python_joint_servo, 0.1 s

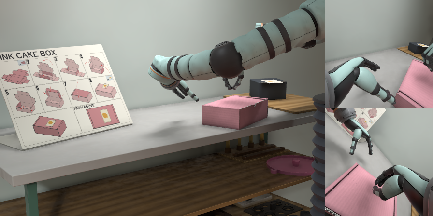R joints 77 14 -70 96 70 -113 130, 462 104 119, 0 9 -100, 100 -1 0, 6, tips 14 34 100, 17 51 103, 3 56 103. L joints 48 55 -42 71 138 -62 4, 562 214 94, -31 -66 -68, -90 43 -1, 78, tips 13 7 104, 18 -82 106, 3 -85 105. Torso joints 237. Base. Camera -456 1507 385, 65 -74 -20, -75 -66 -2
right.servo_j([1.350, 0.248, -1.214, 1.678, 1.219, -1.976, 2.276])
right.gripper.move(0.006)
right.move_thumb(0.014, 0.034, 0.100)
right.move_index(0.017, 0.051, 0.103)
right.move_middle(0.003, 0.056, 0.103)
left.servo_j([0.844, 0.952, -0.738, 1.230, 2.417, -1.087, 0.066])
left.gripper.move(0.078)
left.move_thumb(0.013, 0.007, 0.104)
left.move_index(0.018, -0.082, 0.106)
left.move_middle(0.003, -0.085, 0.105)
torso.move(0.237)
base.move(0.000, 0.000, 0.000)

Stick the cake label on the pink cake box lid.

right.servo_j([1.352, 0.248, -1.212, 1.675, 1.222, -1.978, 2.275])
right.gripper.move(0.034)
right.move_thumb(0.013, 0.016, 0.104)
right.move_index(0.017, 0.062, 0.105)
right.move_middle(0.003, 0.063, 0.105)
left.servo_j([0.845, 0.950, -0.737, 1.227, 2.420, -1.090, 0.066])
left.move_thumb(0.013, 0.007, 0.105)
left.move_index(0.018, -0.085, 0.105)
left.move_middle(0.004, -0.085, 0.105)
